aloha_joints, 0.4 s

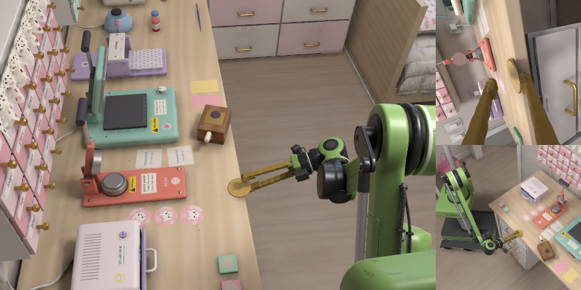R joints 55 45 151 69 100 -4, 597 -384 27, 65 66 -37, -26 -26 -93, 40. Torso joints 128. Camera 196 295 1055, 41 -53 -74, -79 -62 1
[0.961, 0.780, 2.634, 1.199, 1.740, -0.073, 0.42, 0.128]

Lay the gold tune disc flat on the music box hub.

[0.962, 0.783, 2.637, 1.206, 1.742, -0.073, 0.00, 0.128]
